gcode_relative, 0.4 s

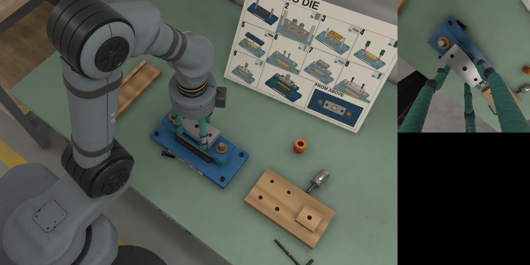R 459 -48 122, 0 0 -100, 100 -1 0, 68. Camera 111 -365 970, 36 32 -88, 61 -79 -4

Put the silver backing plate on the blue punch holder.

G91 G1 X0.2 Y0.2 Z-9.2 A0.0 B0.0 C0.0 S59.2
